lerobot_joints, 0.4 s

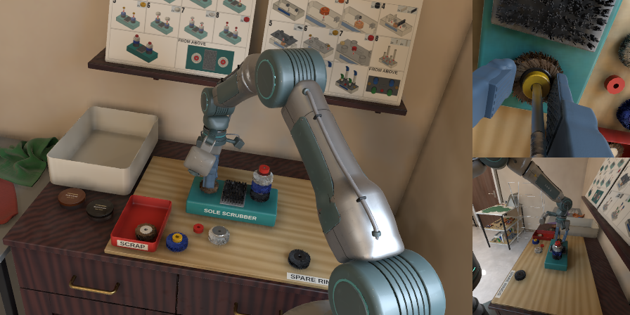R joints -24 56 72 4 57 -62, 626 279 99, -10 1 -99, -99 11 10, 35. Torso joints 330. Camera -409 270 855, 84 -5 -54, 1 -99 11
{"j1.pos": -23.9, "j2.pos": 56.0, "j3.pos": 72.4, "j4.pos": 3.6, "j5.pos": 56.6, "j6.pos": -61.9, "grip.pos": 39, "t1.pos": 329.6}

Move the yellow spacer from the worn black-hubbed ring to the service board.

{"j1.pos": -23.9, "j2.pos": 56.4, "j3.pos": 71.8, "j4.pos": 3.5, "j5.pos": 57.0, "j6.pos": -61.9, "grip.pos": 0, "t1.pos": 329.4}
